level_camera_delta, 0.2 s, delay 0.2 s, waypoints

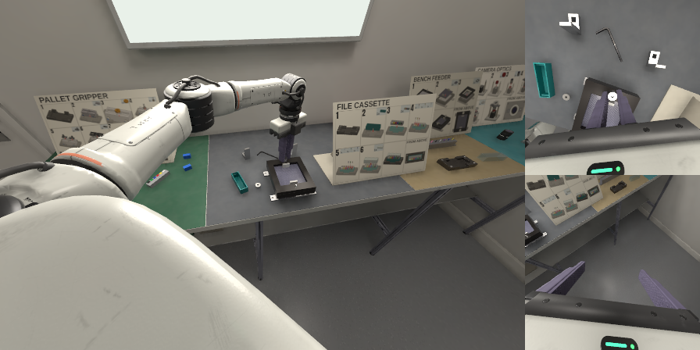R 416 189 -70, 30 83 47, 80 5 -59, 128. L 88 437 539, 0 100 0, 77 0 64, 21. Base. Head 36 45. Camera 513, 0 71 71, 100 0 0

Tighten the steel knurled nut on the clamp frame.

R500500500 L500500500500603500479 B500500500 E499500
